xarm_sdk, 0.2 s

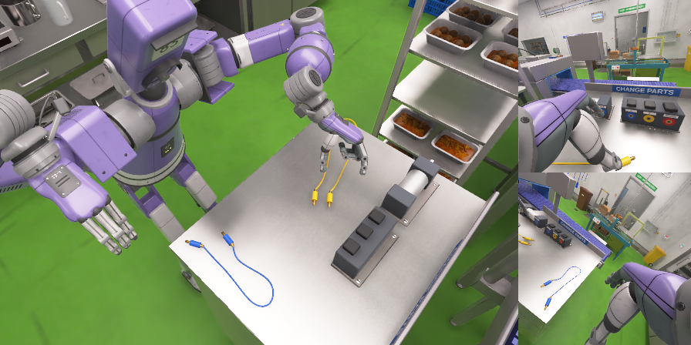R 300 -294 1312, 0 0 -100, 100 0 0, 96, tips 15 -12 123, 21 106 124, 4 106 125, -13 107 122. L 534 161 1152, 29 -38 -88, -88 -47 -9, 53, tips 15 0 124, 16 -93 125, 6 -44 74, -10 -40 67. Base. Camera 703 -350 1847, -38 44 -81, 79 62 -3
right.set_servo_cartesian([300.1, -294.1, 1312.5, 180.0, 0.0, 90.0])
right.set_gripper_position(850)
right.move_thumb(14.9, -12.0, 123.1)
right.move_index(21.1, 105.6, 124.2)
right.move_middle(3.9, 106.3, 125.3)
right.move_ring(-12.6, 106.7, 121.6)
left.set_servo_cartesian([533.5, 161.5, 1151.8, -174.2, -28.0, -64.9])
left.set_gripper_position(470)
left.move_thumb(15.3, -0.2, 124.3)
left.move_index(15.6, -92.9, 125.2)
left.move_middle(6.0, -43.6, 74.4)
left.move_ring(-9.7, -39.8, 66.5)
base.move(0.0, 0.0, 0.0)

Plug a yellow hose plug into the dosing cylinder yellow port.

right.set_servo_cartesian([300.2, -294.0, 1312.5, 180.0, 0.0, 90.0])
left.set_servo_cartesian([533.5, 161.4, 1114.8, -174.2, -28.1, -64.9])
left.set_gripper_position(328)
left.move_thumb(15.3, -15.2, 125.2)
left.move_index(15.6, -76.9, 126.2)
left.move_middle(6.0, -43.6, 71.4)
left.move_ring(-9.7, -39.8, 64.5)
base.move(-0.1, 0.2, 0.0)
